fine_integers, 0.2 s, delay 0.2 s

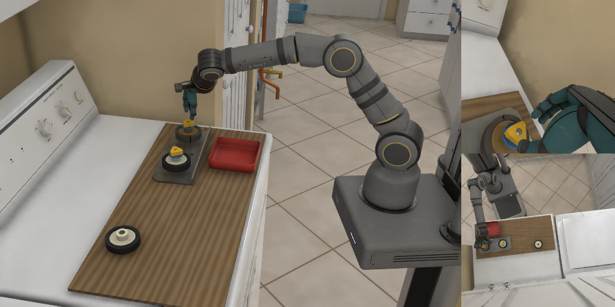R 566 -238 107, 8 0 -100, 23 -97 2, 33, tips 13 18 104, 18 63 105, 4 66 105. Camera 571 1026 782, -8 -84 -54, -100 8 2
56641,-23798,10661,31118,3630,1331,3328,1301,1835,10391,1765,6288,10528,352,6558,10496

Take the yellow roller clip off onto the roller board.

57590,-24189,7991,31077,4685,27,4157,1232,1202,10456,1763,6635,10561,353,6619,10529
